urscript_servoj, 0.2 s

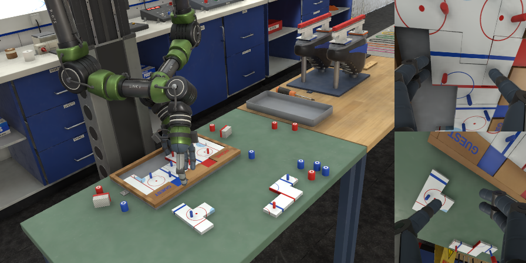R joints -23 -2 92 -39 -81 -100, 460 -137 100, 1 0 -100, -59 81 0, 58, tips 0 -38 145, 12 37 147, -12 37 146. L joints -67 -16 91 -46 -65 -98, 269 -5 31, 8 5 -100, 100 -1 8, 94, tips 0 55 145, 12 -56 147, -12 -56 147. Torso joints 759. Base. Camera 1170 -701 693, -67 59 -46, 70 71 -10
servoj([-0.3943, -0.0419, 1.6039, -0.6846, -1.4066, -1.7411]) # right
rq_move(137) # right
set_thumb([0.000, -0.038, 0.145]) # right
set_index([0.012, 0.037, 0.147]) # right
set_middle([-0.012, 0.037, 0.146]) # right
servoj([-1.1693, -0.2729, 1.5915, -0.8066, -1.1431, -1.7162]) # left
rq_move(65) # left
set_thumb([0.000, 0.055, 0.145]) # left
set_index([0.012, -0.056, 0.147]) # left
set_middle([-0.012, -0.056, 0.147]) # left
set_torso([0.759])
set_base([0.000, 0.000, 0.0000])

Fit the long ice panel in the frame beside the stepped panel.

rq_move(136) # right
set_middle([-0.012, 0.037, 0.147]) # right
servoj([-1.1687, -0.2825, 1.6279, -0.7979, -1.1613, -1.7378]) # left
rq_move(61) # left
set_thumb([0.000, 0.058, 0.145]) # left
set_base([0.000, 0.000, -0.0003])
